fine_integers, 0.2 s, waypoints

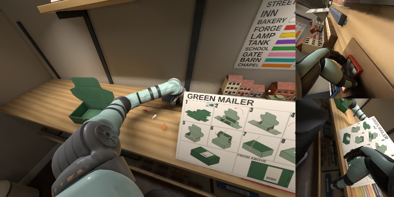R 341 -204 997, 0 0 -100, 18 98 0, 70, tips 13 -2 105, 18 81 105, 3 81 105. L 594 335 872, 25 23 -94, -67 74 0, 53, tips 13 -5 105, 18 -70 105, 3 -71 106. Base. Head 52 35. Camera 118 69 1371, 42 64 -64, 78 -62 -11
34127,-20361,99695,2764,31285,-13,7021,1279,-206,10456,1803,8070,10522,297,8081,10496,59391,33496,87204,-10074,26278,1741,5294,1296,-493,10459,1764,-7019,10550,309,-7076,10578,0,0,0,9022,6182

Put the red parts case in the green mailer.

34117,-20327,99706,2765,31287,-19,7034,1318,-198,10446,1799,8091,10519,301,8102,10496,59380,33537,87161,-10071,26282,1761,3488,1343,-2088,10359,1760,-6073,10453,310,-6492,10468,4,-25,-4,9020,6182
